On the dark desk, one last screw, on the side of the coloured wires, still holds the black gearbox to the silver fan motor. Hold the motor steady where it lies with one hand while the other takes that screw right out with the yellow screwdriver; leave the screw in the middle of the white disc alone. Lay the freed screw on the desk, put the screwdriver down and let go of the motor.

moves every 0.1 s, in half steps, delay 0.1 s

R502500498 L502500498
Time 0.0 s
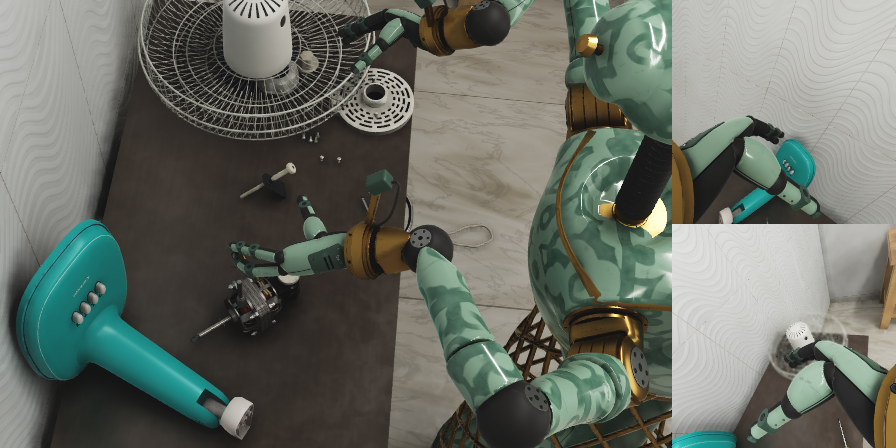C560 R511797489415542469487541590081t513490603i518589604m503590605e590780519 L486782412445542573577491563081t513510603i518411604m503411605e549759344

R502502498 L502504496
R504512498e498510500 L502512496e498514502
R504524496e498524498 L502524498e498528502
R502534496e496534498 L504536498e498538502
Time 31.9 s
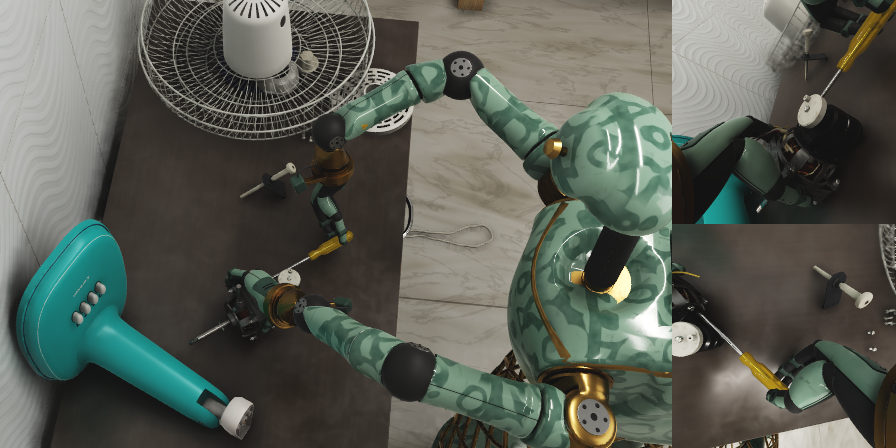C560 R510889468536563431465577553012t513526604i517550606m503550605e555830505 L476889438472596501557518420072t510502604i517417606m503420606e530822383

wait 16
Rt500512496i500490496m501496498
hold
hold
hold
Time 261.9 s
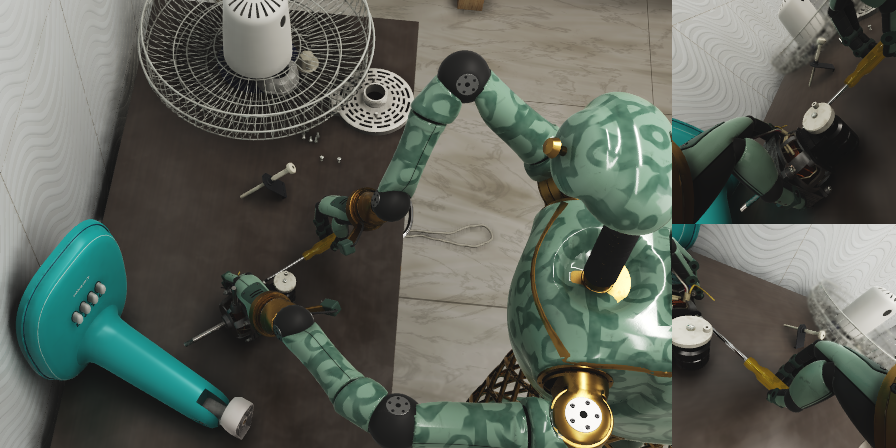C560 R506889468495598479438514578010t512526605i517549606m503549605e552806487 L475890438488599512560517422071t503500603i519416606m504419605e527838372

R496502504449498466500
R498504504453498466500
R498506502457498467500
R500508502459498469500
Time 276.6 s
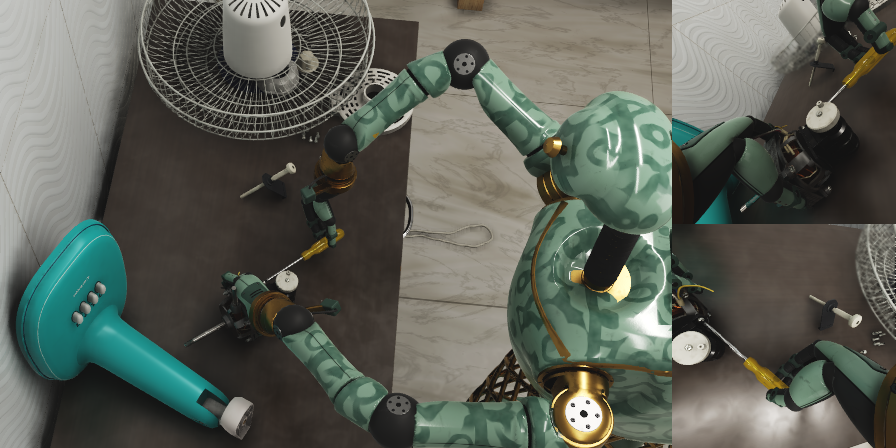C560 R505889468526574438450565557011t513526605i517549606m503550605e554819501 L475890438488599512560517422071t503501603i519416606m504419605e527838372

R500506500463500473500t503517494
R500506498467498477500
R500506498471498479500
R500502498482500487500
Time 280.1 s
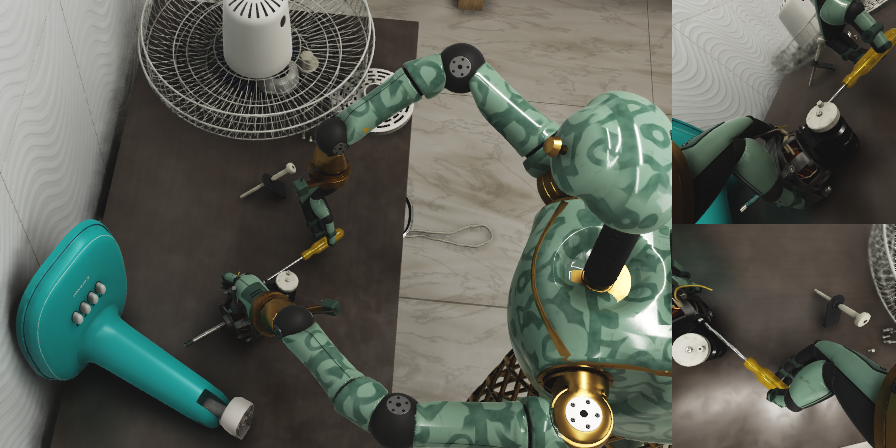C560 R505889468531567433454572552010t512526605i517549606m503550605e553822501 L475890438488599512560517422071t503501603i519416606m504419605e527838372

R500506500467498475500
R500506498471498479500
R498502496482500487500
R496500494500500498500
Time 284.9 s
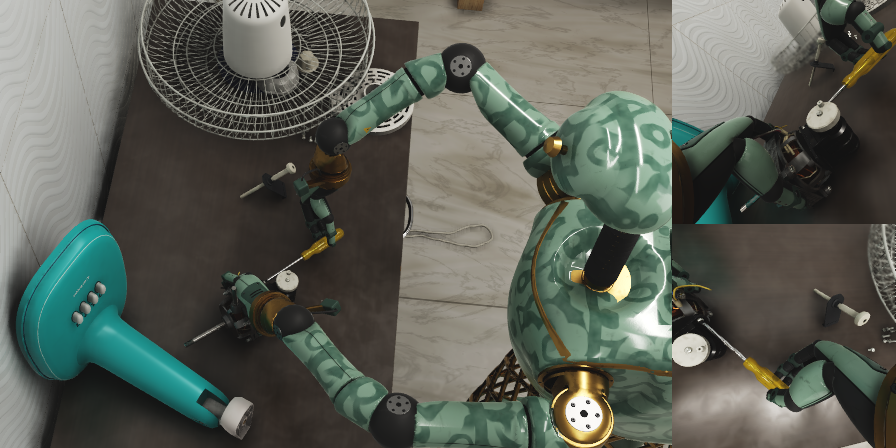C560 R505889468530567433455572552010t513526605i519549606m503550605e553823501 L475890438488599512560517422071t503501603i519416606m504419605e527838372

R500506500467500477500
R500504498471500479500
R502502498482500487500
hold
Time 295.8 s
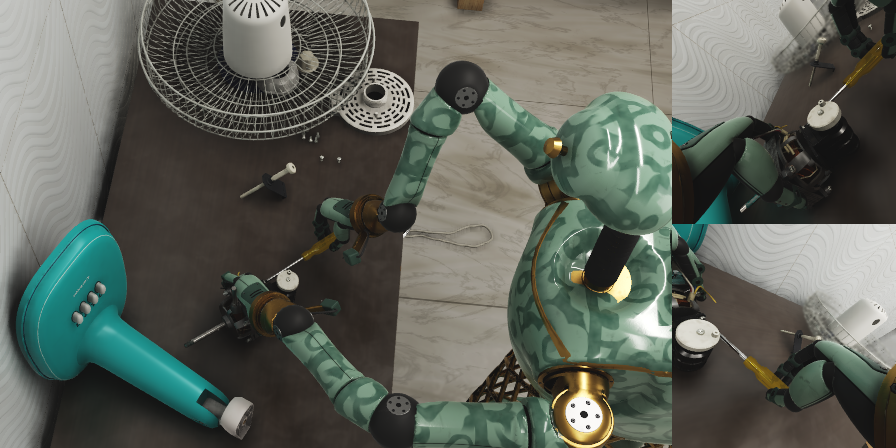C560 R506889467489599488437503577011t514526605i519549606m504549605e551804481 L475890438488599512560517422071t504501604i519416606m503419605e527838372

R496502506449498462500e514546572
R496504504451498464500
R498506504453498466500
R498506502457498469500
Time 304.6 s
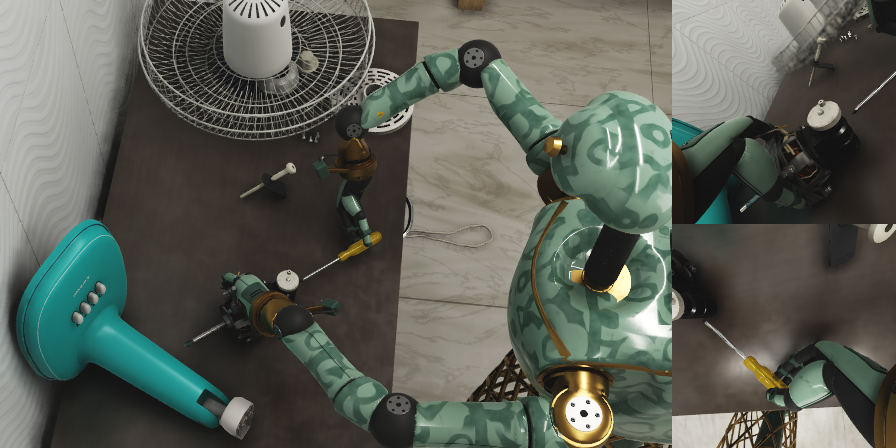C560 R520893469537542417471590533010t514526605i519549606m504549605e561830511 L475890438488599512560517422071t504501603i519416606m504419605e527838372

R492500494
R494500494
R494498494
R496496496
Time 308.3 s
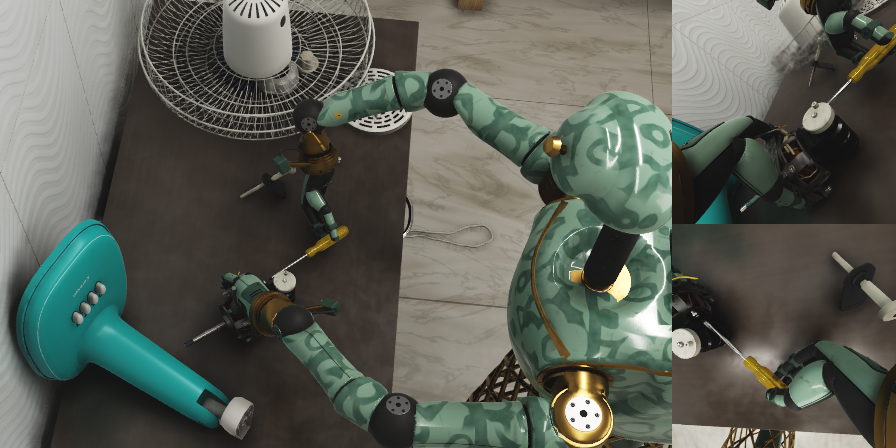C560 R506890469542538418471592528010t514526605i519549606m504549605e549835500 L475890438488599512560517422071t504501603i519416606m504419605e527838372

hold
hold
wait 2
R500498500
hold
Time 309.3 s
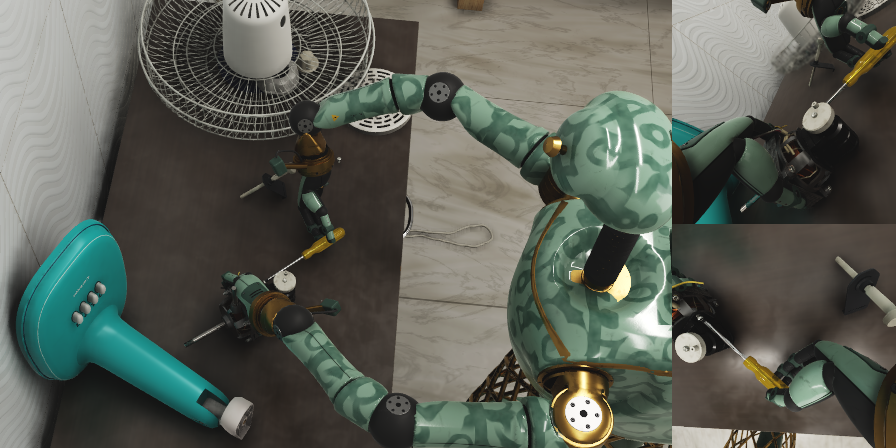C560 R505890468542538418471592528010t514526605i519549606m504549605e548835498 L475890438488599512560517422071t504501603i519416606m504419605e527838372

hold
hold
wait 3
R500500494
R498498492504500502500
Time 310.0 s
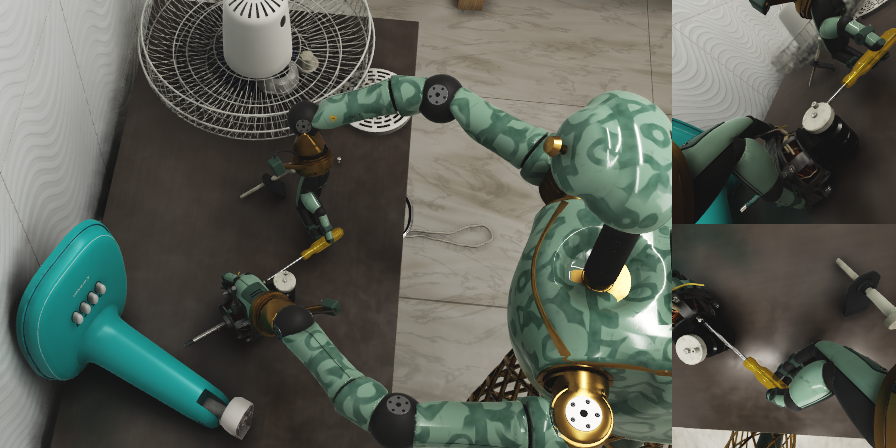C560 R505890468542538418471592528010t513526605i519549606m504550605e548835498 L475890438488599512560517422071t504501603i519416606m504419605e527838372

R500496492521500517500
R502492492543500531500t503518494m500495498
R502488492557502542500
R502488490564502550500
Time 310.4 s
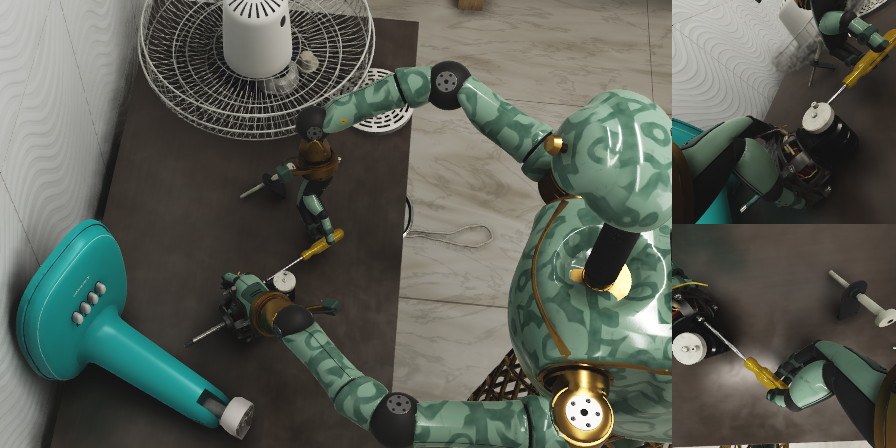C560 R505890468537556426461582542010t513526605i519549606m504550605e551828500 L475890438488599512560517422071t503501603i518416606m503419605e527838372

R504490488568500554500
R508490486570500554500
R510492486568500552500
R508494488562498548500
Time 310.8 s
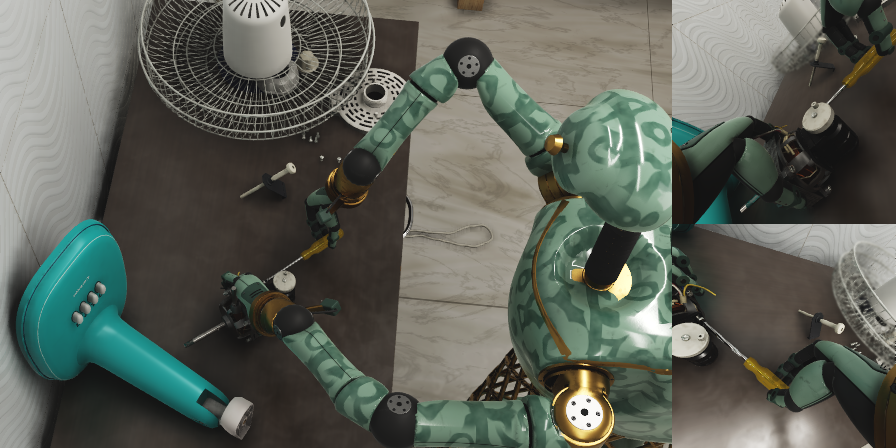C560 R505889468507594465439531573010t512526605i519549606m504550605e553808492 L475890438488599512560517422071t504501603i519416606m503419605e527838372

R506496494537498531500
R506498500508500510500
R502502506480500485500
R498504508461500469500
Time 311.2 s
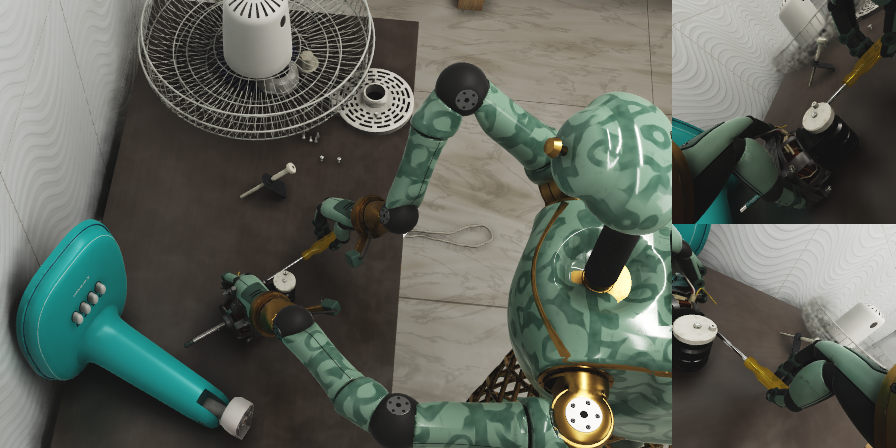C560 R505888467484599493436496576010t513526605i519549606m504549605e550803479 L475890438488599512560517422071t504501604i519416606m504419605e527838372

R496504506451498462500
R496502506449498462500
R496504504451498464500
R498506504453498466500
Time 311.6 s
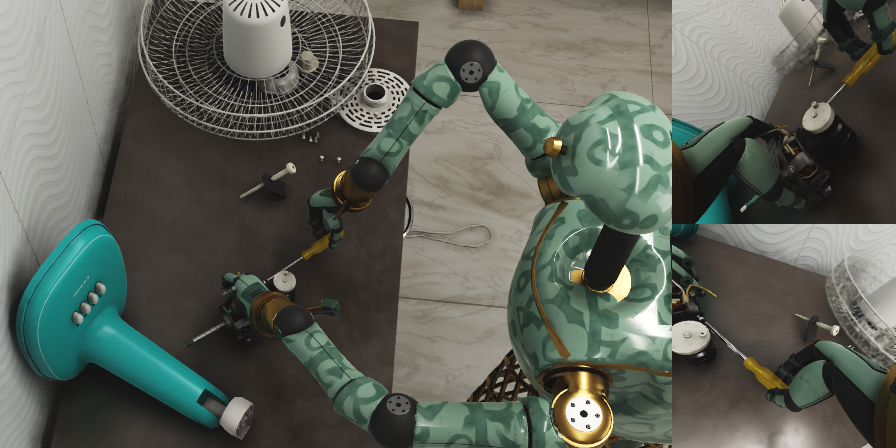C560 R505889468510591460440538571010t513526605i519549606m504549605e554808492 L475890438488599512560517422071t504501603i519416606m504419605e527838372

R500506502457498467500
R500506502459498469500
R500506500461500471500
R500506500465500473500
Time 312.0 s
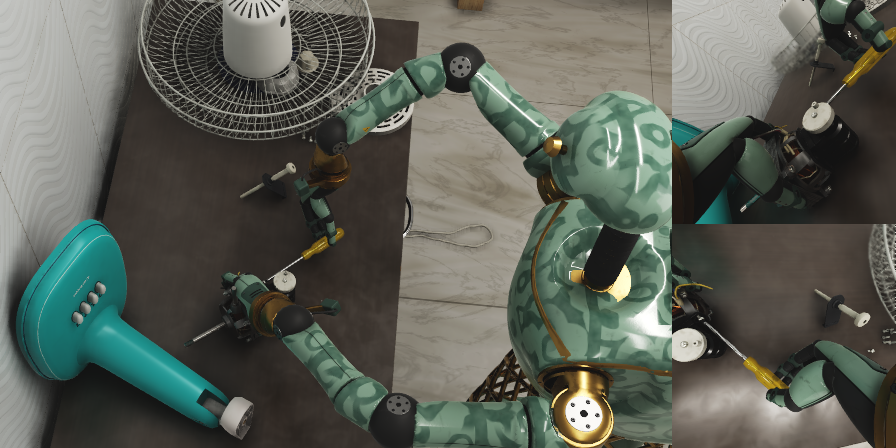C560 R505889468531567433454572551010t513526605i519549606m504549605e553822501 L475890438488599512560517422071t504501603i519416606m504419605e527838372

R500506500467498477500
R500504498471498481500
R502502498482500487500
hold
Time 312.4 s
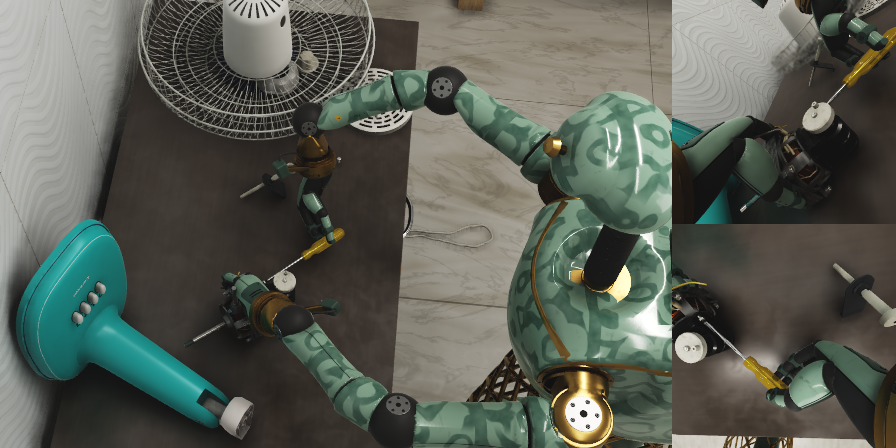C560 R505890468542541419469590530010t513526605i519549606m504549605e548833498 L475890438488599512560517422071t504501603i519416606m504419605e527838372

hold
hold
hold
R498500496
R496500494e492514492
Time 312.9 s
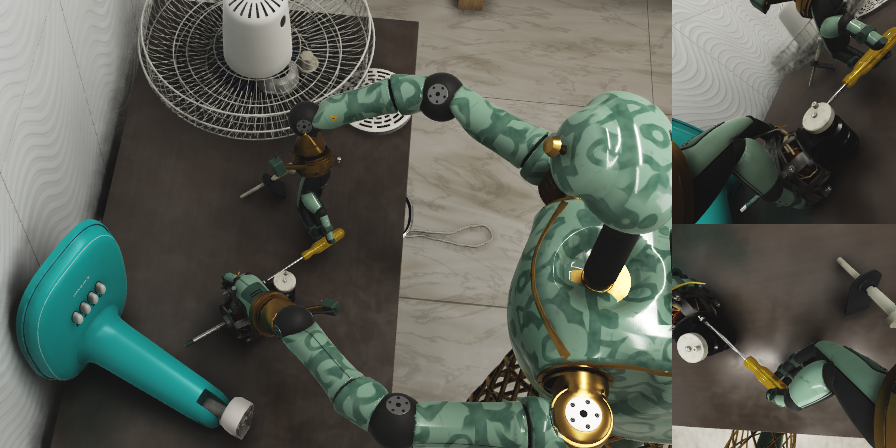C560 R505890468542538418471592528010t513526605i519549606m504549605e548834498 L475890438488599512560517422071t504501603i519416606m504419605e527838372

hold
Rt504518494
hold
hold
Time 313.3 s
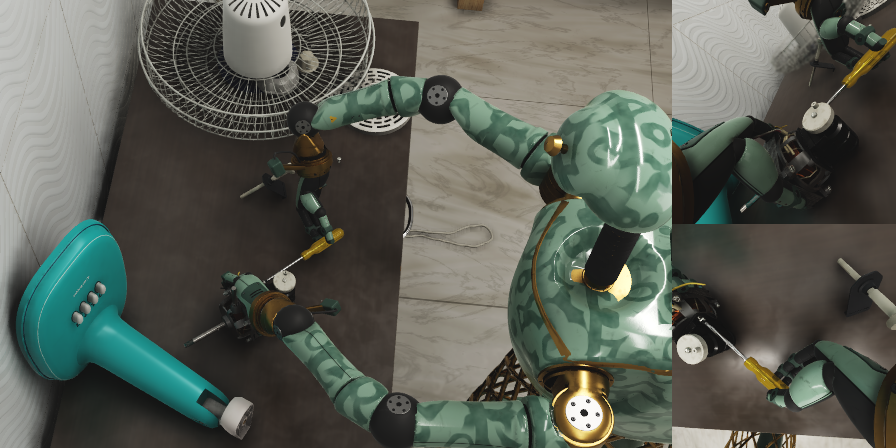C560 R505890468543538418471592528010t513526605i519549606m504549605e547836497 L475890438488599512560517422071t503501603i518416606m503419605e527838372

hold
R500496494521500517500
R500492494545502533500
R502488492559502544500
R504488488564502550500
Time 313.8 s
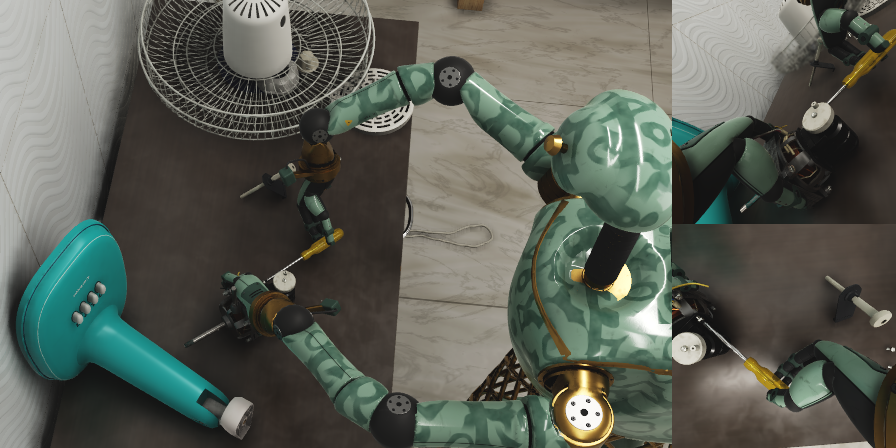C560 R505890468534562429458578547010t513526605i519549606m504549605e551828500 L475890438488599512560517422071t504501603i519416606m503419605e527838372

R506488486568500552500
R506490486570500554500e494414428
R508492486568500552500e479438407
R508494486560498548500
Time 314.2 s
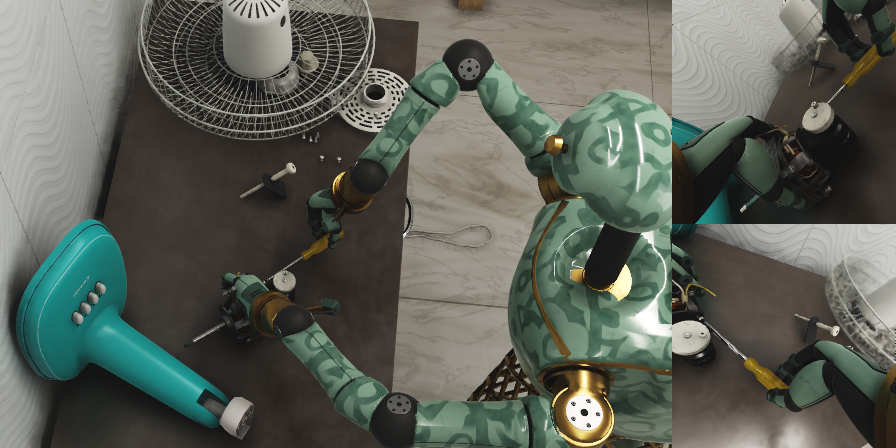C560 R505889468502596472438523575010t513526605i519549606m504549605e553809492 L475890438488599512560517422071t504501603i519416606m503419605e527838372

R506496492537498531500
R506498498510500510500
R502502506480500485500
R500504508459500469500
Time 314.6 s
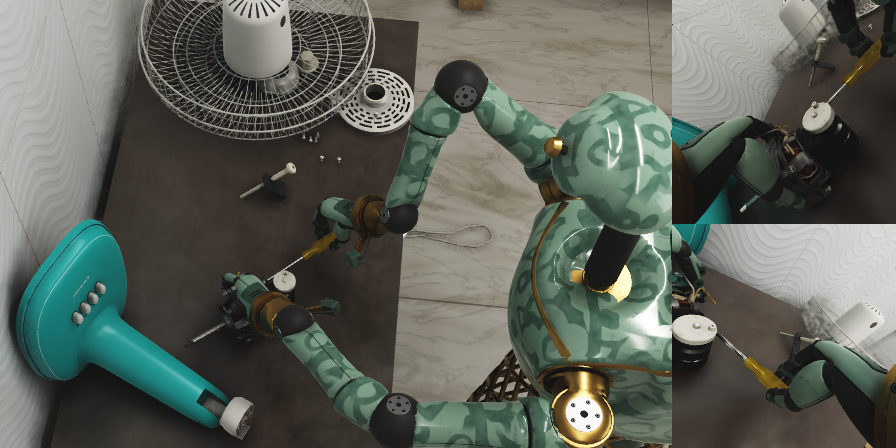C560 R506888467487599491436498577010t514526605i519549606m504549605e550804480 L475890438488599512560517422071t504501604i519416606m503419605e527838372

R496504508451500464500
R494502506449498464500
R496504504449498464500
R498506502453498464500
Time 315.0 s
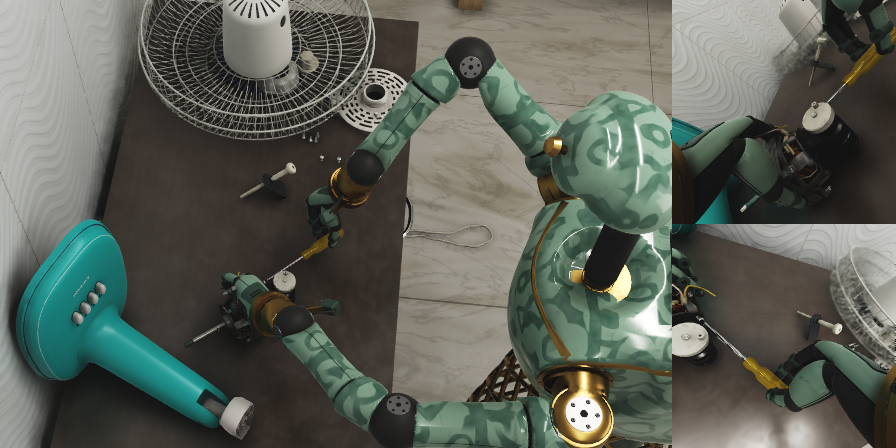C560 R505889468513589456441543569010t513526605i519549606m504549605e554808494 L475890438488599512560517422071t504501603i519416606m504419605e527838372

R500506502457498467500
R500506502459498469500
R500506500461498471500
R500506500465500475500
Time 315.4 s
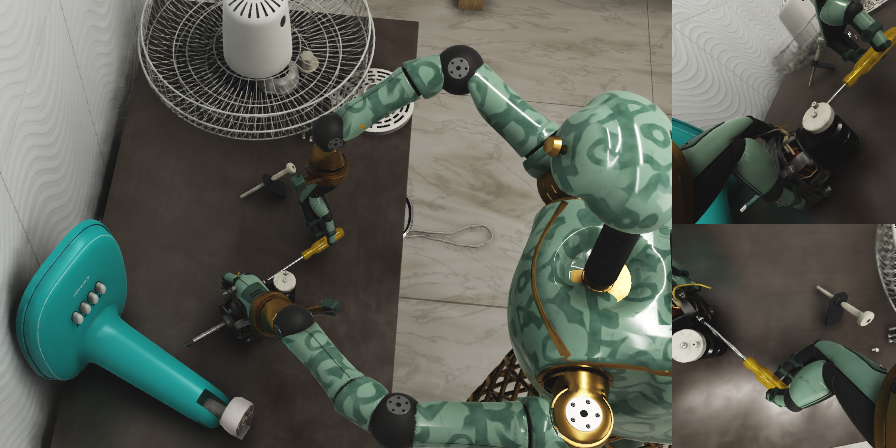C560 R505889468533564430456576548010t514526605i519549606m504549605e553822501 L475890438488599512560517422071t504501603i519416606m504419605e527838372

R500506500467500477500
R500504498471498479500
R498502496482500487500
R496500494498500498500e492518490
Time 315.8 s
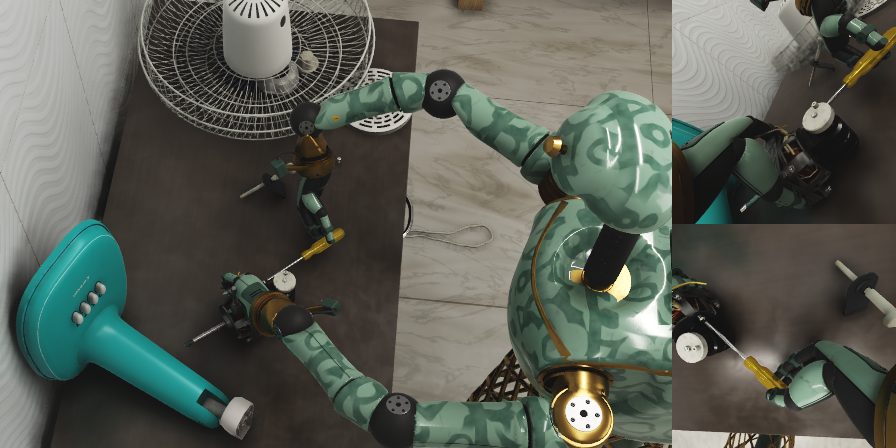C560 R505890468542539418470591528010t514526605i519549606m504549605e548833498 L475890438488599512560517422071t504501603i519416606m504419605e527838372

R498496494524500515500
R500492494545502531500
R502488492559502544500
R502488490566500550500
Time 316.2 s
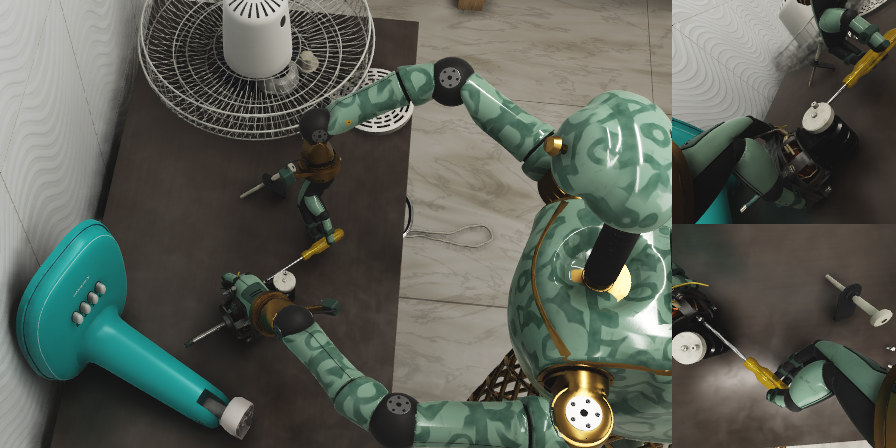C560 R505890468535561429458578547010t513526605i519549606m504549605e551829501 L475890438488599512560517422071t504501603i519416606m503419605e527838372

R504488488568500554500t505518494
R506490486570500556500e496416436
R508492486568500554500e479438413
R508494486560498550500e469468409
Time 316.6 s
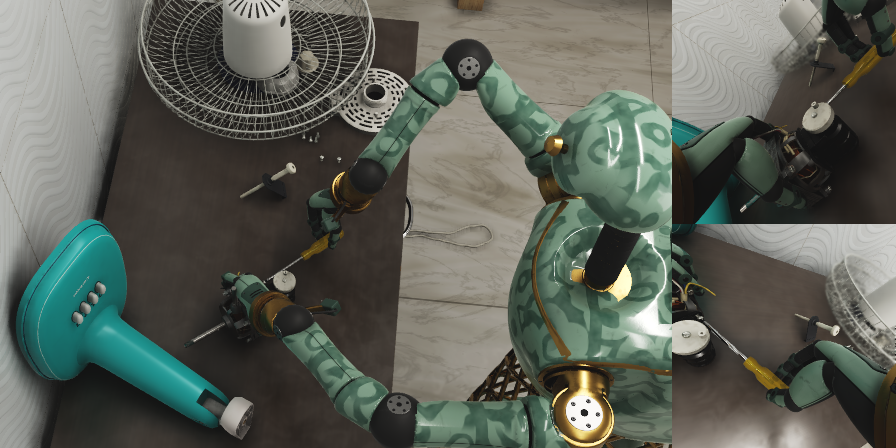C560 R505889468503596472438523575010t513526605i519549606m504549605e553810494 L475890438488599512560517422071t504501603i519416606m503419605e527838372

R506494490537498533500
R506496498508498510500
R502500504480500485500
R500504506459500469500
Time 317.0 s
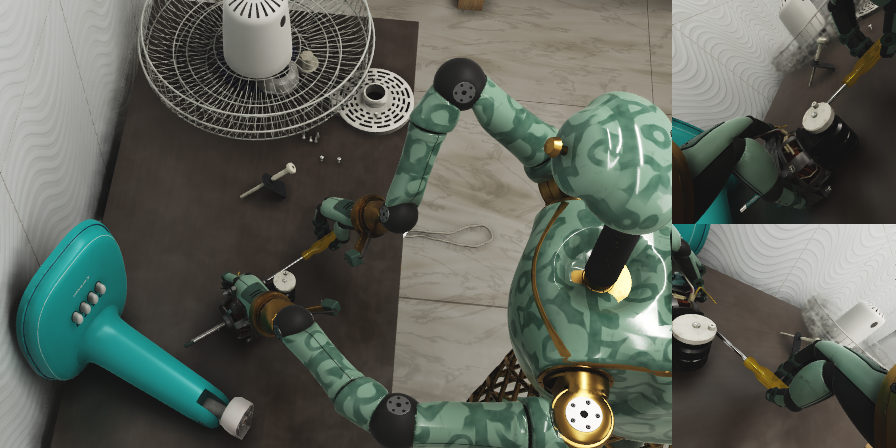C560 R506889468487599491436498576010t514526605i519549606m504549605e550806482 L475890438488599512560517422071t504501604i519416606m503419605e527838372

R498502506449500462500
R496502506449498464500
R496504504451498466500
R498506504453498464500
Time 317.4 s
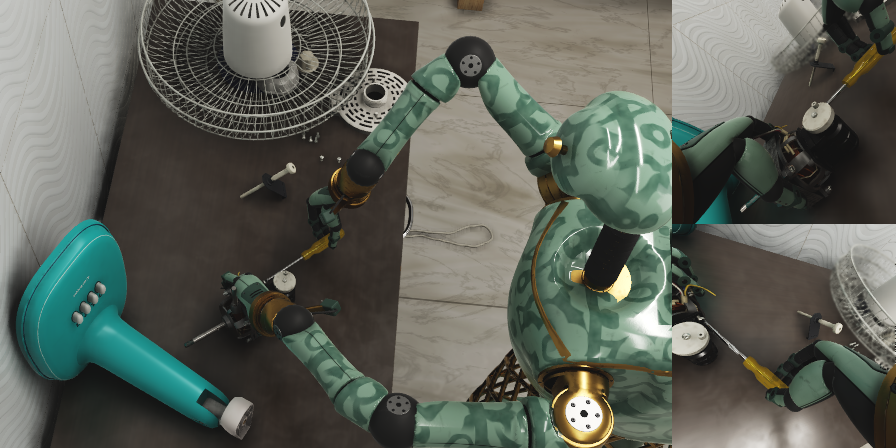C560 R505889468513589456441543569010t514526605i519549606m504549605e555810495 L475890438488599512560517422071t504501604i519416606m504419605e527838372

R498506502457498467500
R498506502459498469500
R500506502461500471500
R500506500465500475500
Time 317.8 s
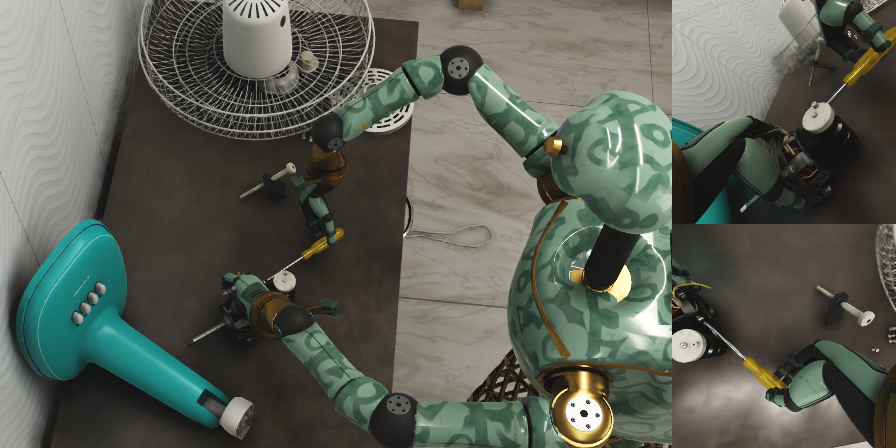C560 R505889468533564430456576549010t514526605i519549606m504549605e553823501 L475890438488599512560517422071t504501603i519416606m504419605e527838372

R500506498467498477500
R500504498471498479500
R498502496482500487500
R496500494498502498500
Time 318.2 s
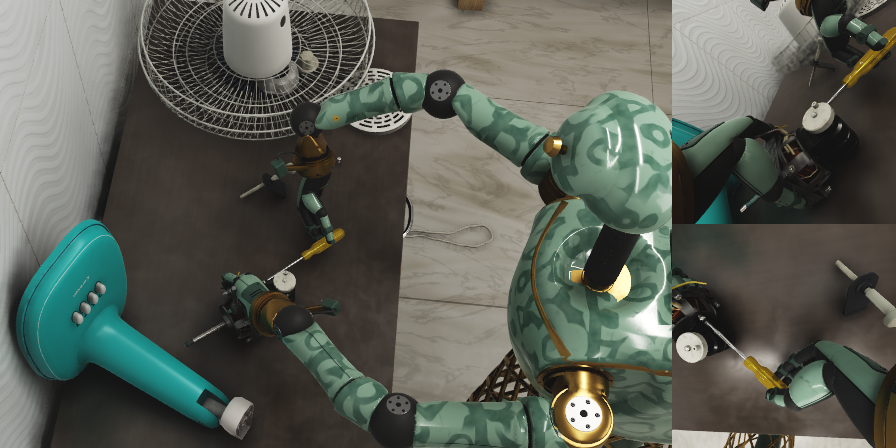C560 R505890468542539418470591528010t514526605i519549606m504549605e548834499 L475890438488599512560517422071t504501603i519416606m504419605e527838372

R498496494524502515500
R500492494545500531500
R500490492559500544500
R502488490566502550500
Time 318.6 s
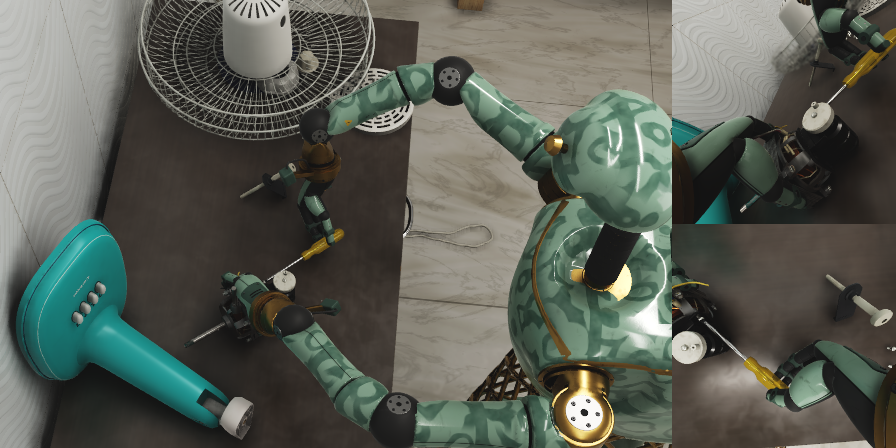C560 R505890468535561429458578547010t513526605i519549606m504549605e551828500 L475890438488599512560517422071t504501603i518416606m503419605e527838372

R504488488568502554500
R506488486568500554500
R508490486566500552500
R508494486562500548500e473466395
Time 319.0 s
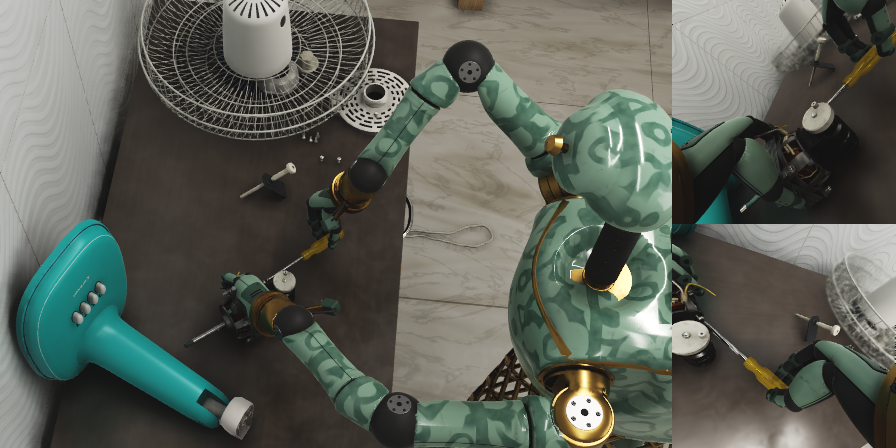C560 R505889468503596471438524575010t513526605i519549606m504549605e553807491 L475890438488599512560517422071t504501603i519416606m503419605e527838372

R506496490539498533500e480494437
R506498498510498512500e495500484
R504500504482498487500
R500502506461498471500
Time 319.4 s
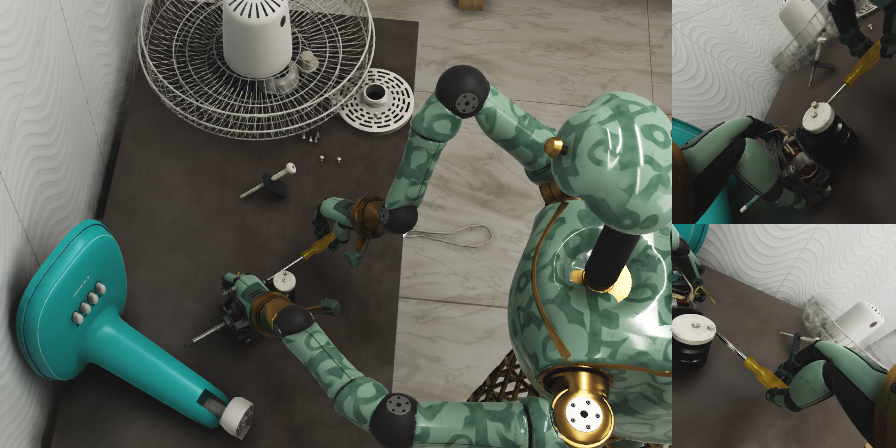C560 R505888468485599494436495577010t514526605i519549606m504549605e550803477 L475890438488599512560517422071t504501604i519416606m503419605e527838372

R496502508451500464500
R496502506449500462500e513546580
R496504504449498464500
R498506504453498466500
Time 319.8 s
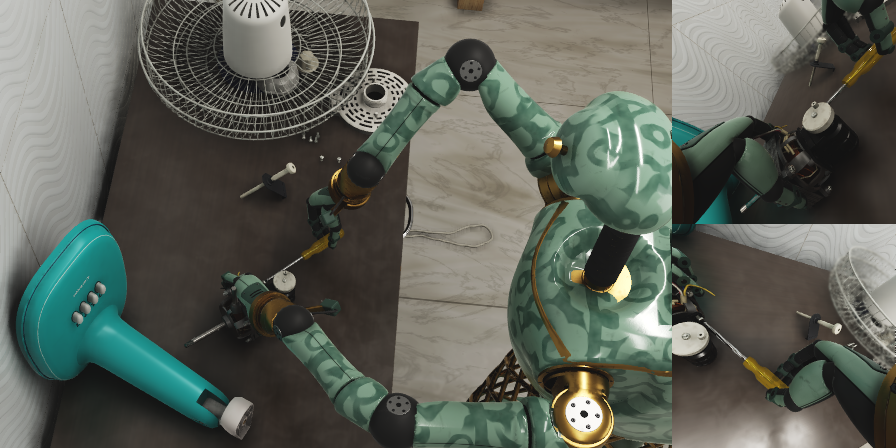C560 R505889468512589457441542569010t514526605i519549606m504549605e554807491 L475890438488599512560517422071t504501604i519416606m504419605e527838372

R498506502457498467500
R500506500459498469500
R500506500461498471500
R500506502463500473500
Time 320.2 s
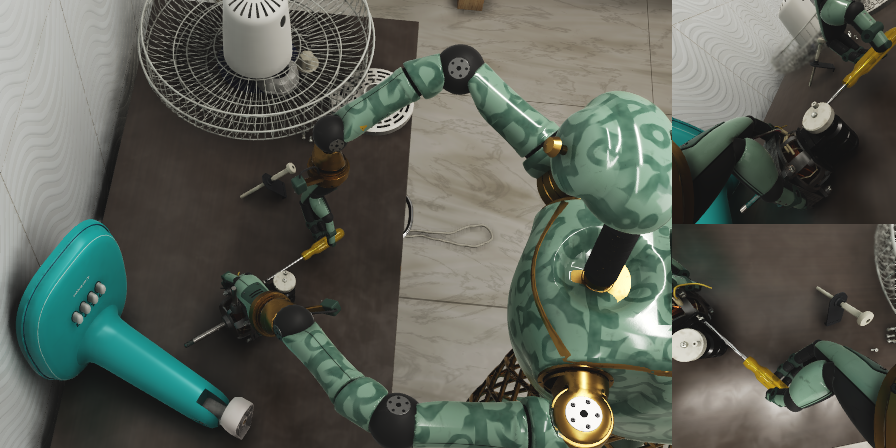C560 R505889468530568433453572552010t514526605i519549606m504549605e553821501 L475890438488599512560517422071t504501604i519416606m504419605e527838372

R500506500467500475500
R500504498471500479500
R502502498480500487500
Rt503518494i498487495
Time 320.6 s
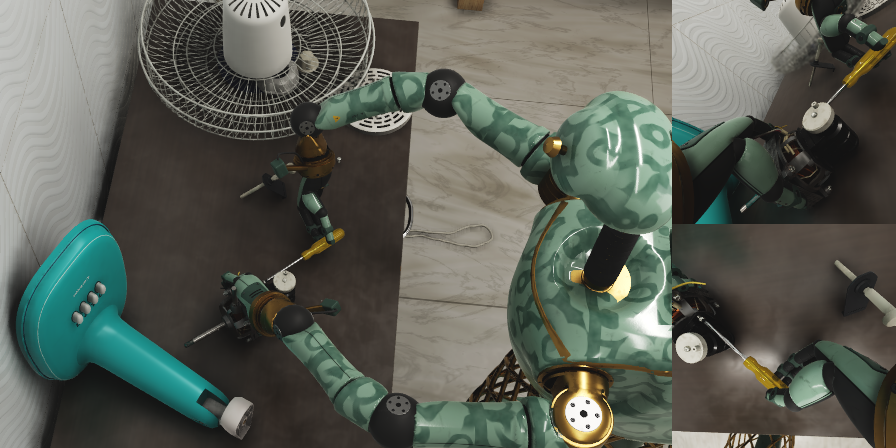C560 R505890468542539418470591529010t514526605i519549606m504549605e548833498 L475890438488599512560517422071t504501603i519416606m504419605e527838372

hold
hold
hold
R498500496
R496500494
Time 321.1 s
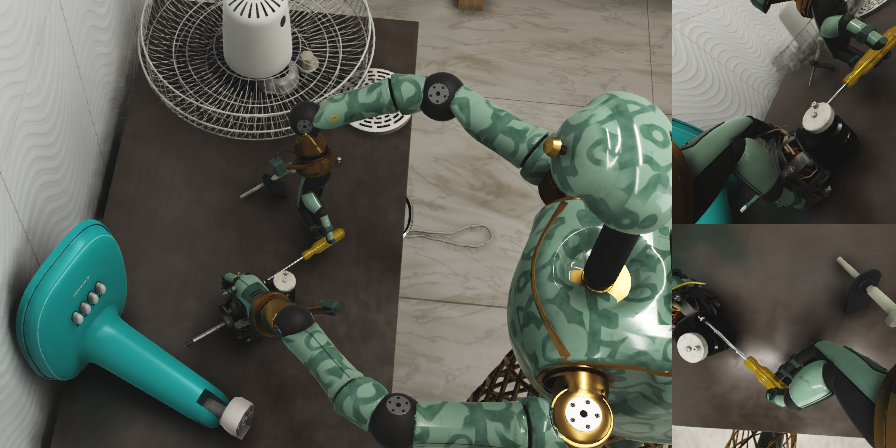C560 R505890468542538418471592528010t514526605i518549606m504549605e548834498 L475890438488599512560517422071t504501603i519416606m504419605e527838372

R498500494
hold
hold
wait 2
R500496496524500515500e514474514
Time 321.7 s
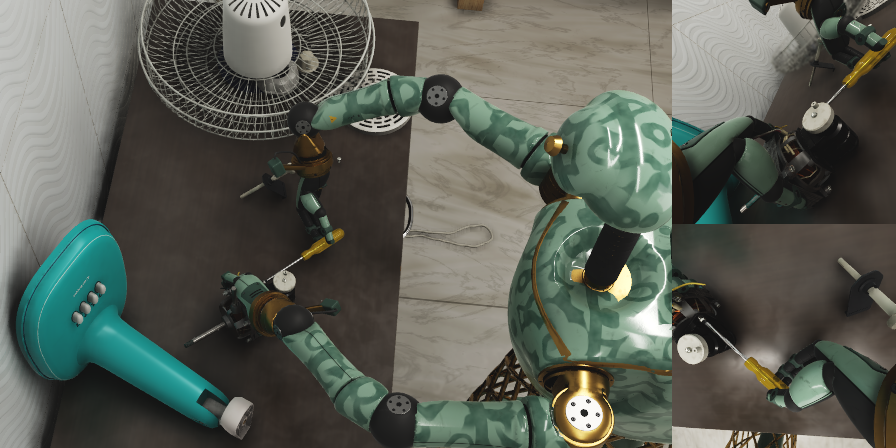C560 R505890468542538418471592528010t513526605i517549606m504549605e547835497 L475890438488599512560517422071t504501603i518416606m503419605e527838372

R500492494547500534500
R502488492559500544500
R504488490564502550500
R504488486568502554500
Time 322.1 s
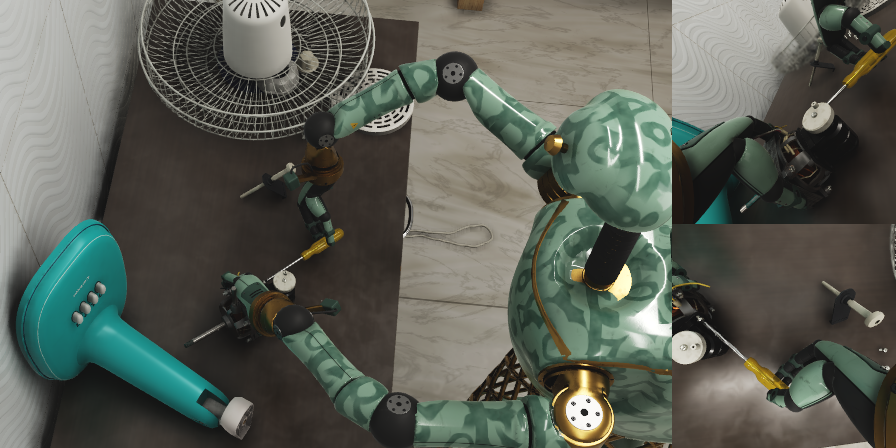C560 R505890468532567433454573552010t513526605i517549606m504549605e552823501 L475890438488599512560517422071t504501603i519416606m503419605e527838372

R506490486568500554500
R508492486568500552500
R508494486562500548500e471470401
R508496492537498531500e480494443
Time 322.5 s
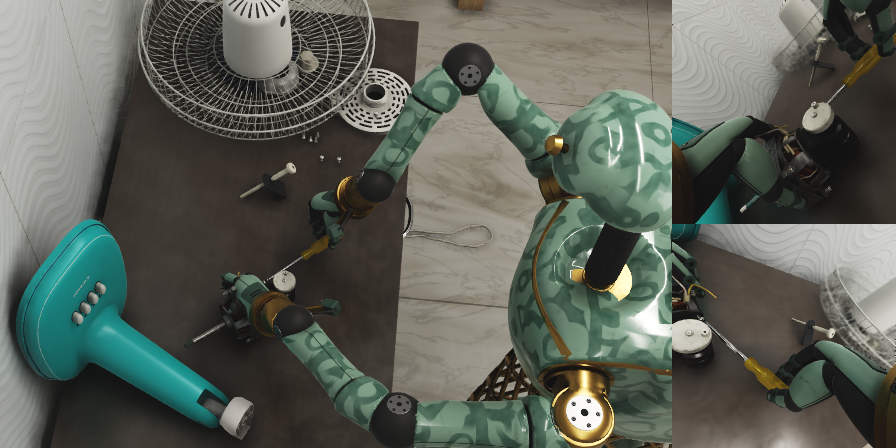C560 R505889468498598478437516576010t513526605i517549606m504549605e552805485 L475890438488599512560517422071t504501603i519416606m503419605e527838372

R506498500508498510500
R502502506480500485500
R500504508459500469500
R496502508451500462500
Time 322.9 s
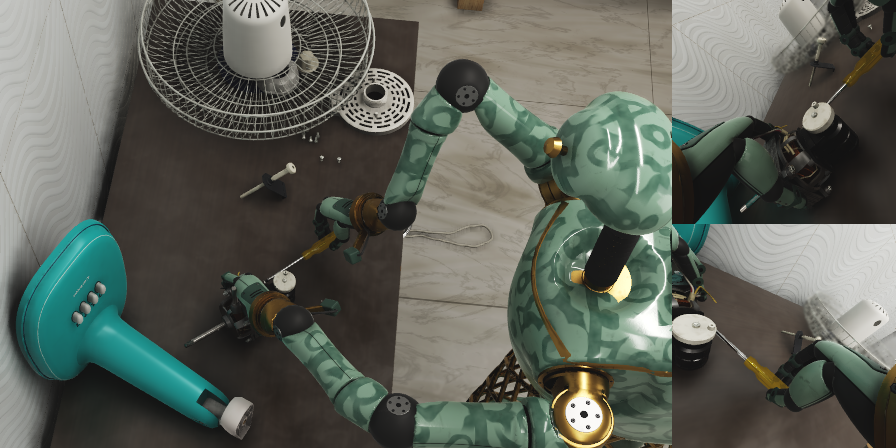C560 R506889468490599488436503576010t513526605i517549606m504549605e551803481 L475890438488599512560517422071t504501604i519416606m504419605e527838372

R494502506449500462500
R496504502449498464500
R498506502453498466500
R498506502457498467500
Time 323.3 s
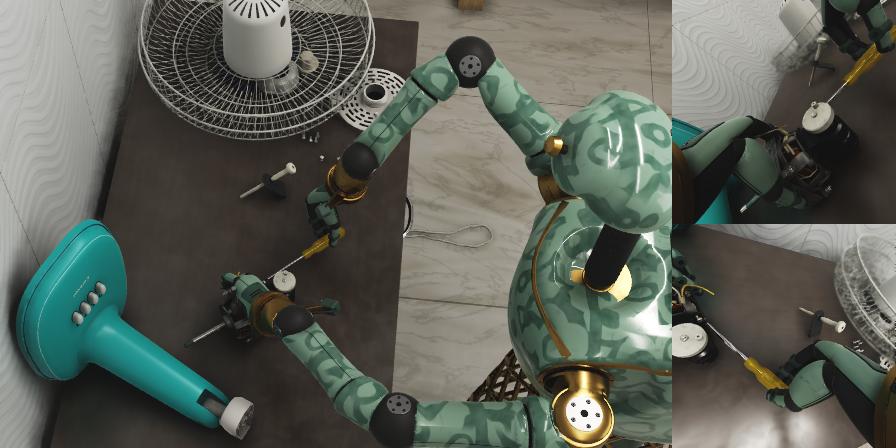C560 R505889468516586452443548567010t513526605i517549606m504549605e555811496 L475890438488599512560517422071t504501603i518416606m503419605e527838372

R498508500459498469500
R500508498461498471500
R500506498465498473500
R502506496467498473500
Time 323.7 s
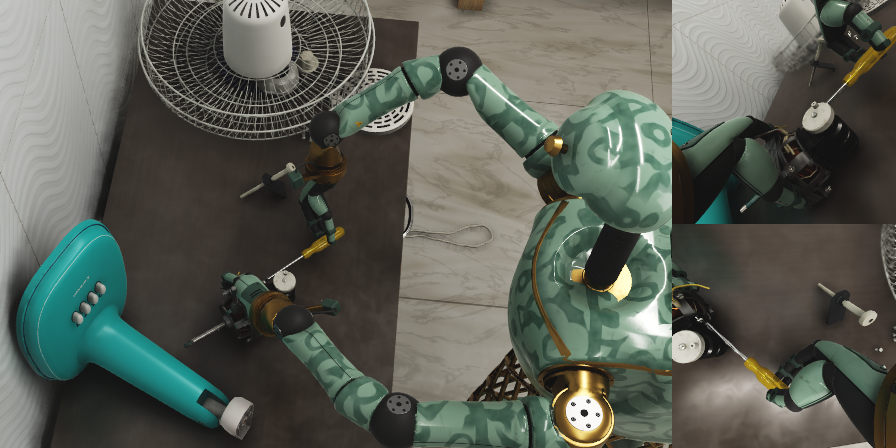C560 R505889469534561428457578546010t513526605i517549606m504549605e552825501 L475890438488599512560517422071t504501603i519416606m503419605e527838372

R502506494471498477500
R500504492482500485500
R498502490498500496500e492518490
R498496488522500515500e512480512
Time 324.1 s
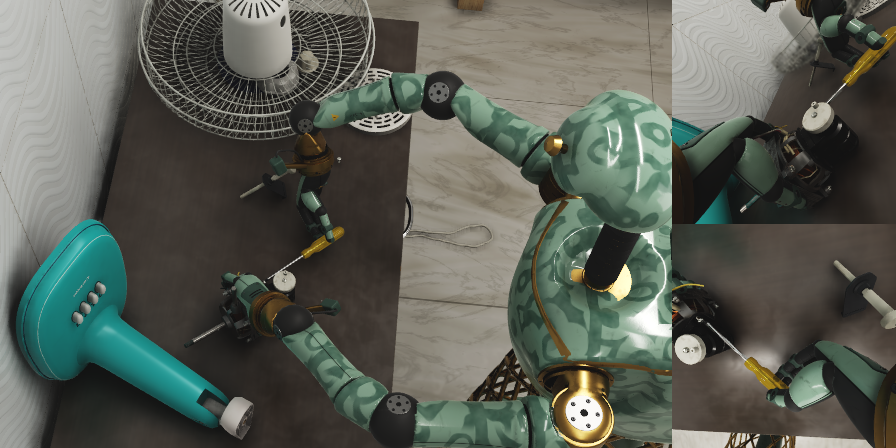C560 R505890469542539418470591528010t513526605i517549606m504549605e548834498 L475890438488599512560517422071t504501603i518416606m503419605e527838372

R502492488543500529500
R504490488559500542500
R504490486566500548500
R507488484570500552500
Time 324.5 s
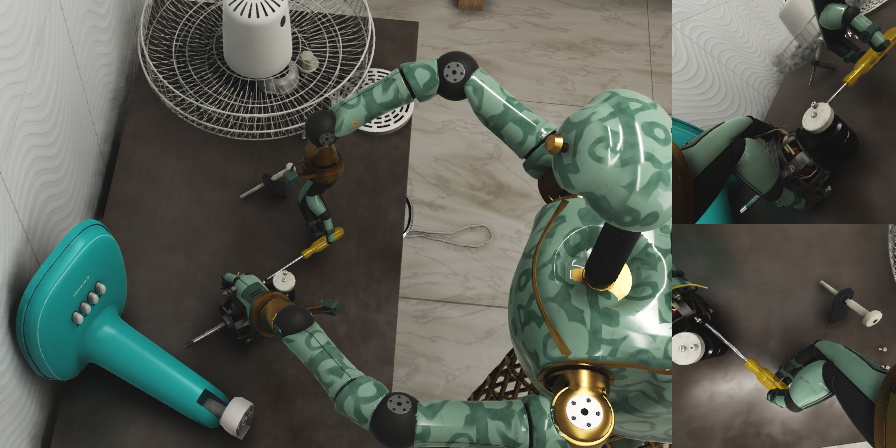C560 R505890468531567433455573552010t512526605i517549606m504549605e553824501 L475890438488599512560517422071t504501604i518416606m503419605e527838372

R507490484570498554500
R509494484570498552500
R509494484562500548500e469470403
R506496490537498531500
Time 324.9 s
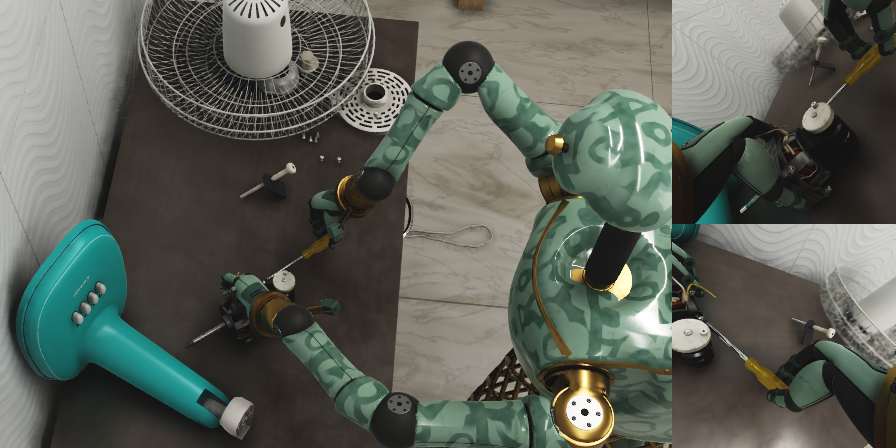C560 R505889468498597478437516576010t512526605i517549606m504549605e552806487 L475890438488599512561517422071t504501604i518416606m503419605e527838372

R506498498510498510500
R502502504482500487500
R498504506461500469500
R496502506451498462500
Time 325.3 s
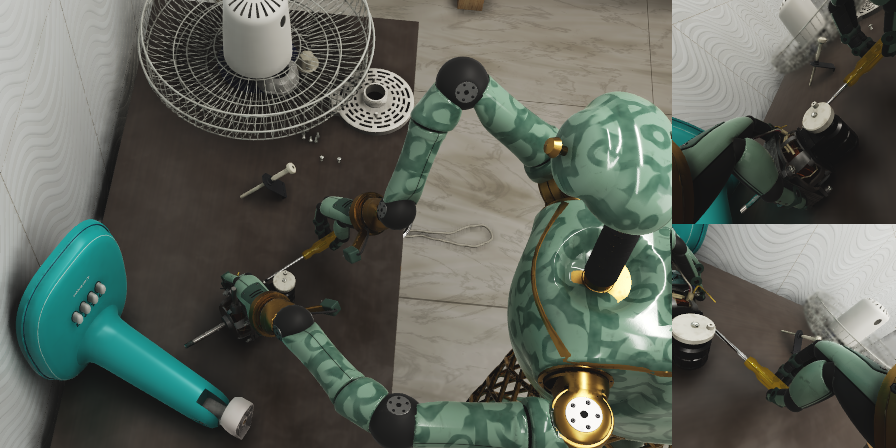C560 R506889468489599487436503577010t513526605i517549606m504549605e551805483 L475890438488599512560517422071t504501604i519416606m503419605e527838372

R496502504449498464500
R498504504451498464500
R500506504453498464500t502519493i499487495
R500506504457498467500
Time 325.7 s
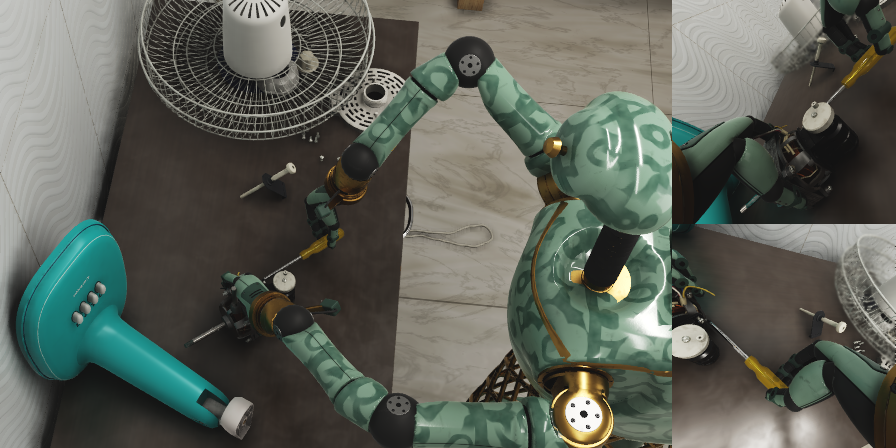C560 R505889468516586452443548567010t514526605i517549606m504549605e555812497 L475890438488599512560517422071t504501604i519416606m503419605e527838372

R500506502459498469500
R500506500461498473500
R500506500465498475500
R502506500467498475500
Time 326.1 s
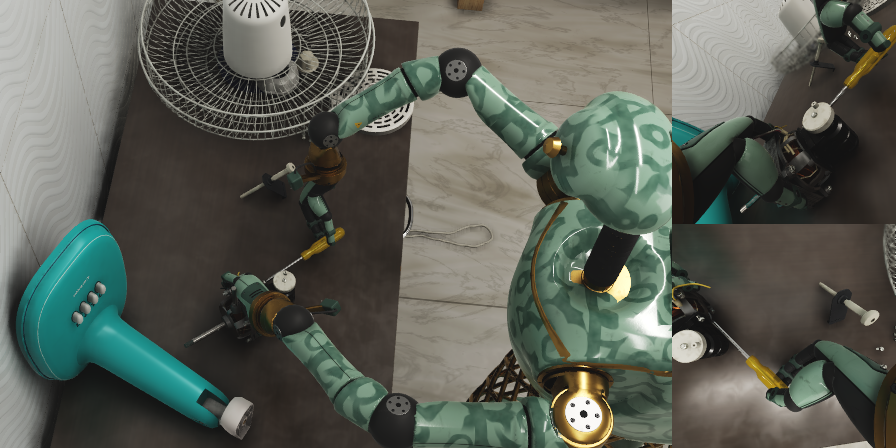C560 R505889468534560428458578546010t514527605i516550606m504549605e552825501 L475890438488599512560517422071t504501604i519416606m503419605e527838372

R500504498471500479500
R498502496482500487500t501518494i501487495
R496500494498500498500
R500498496524500515500e512478512
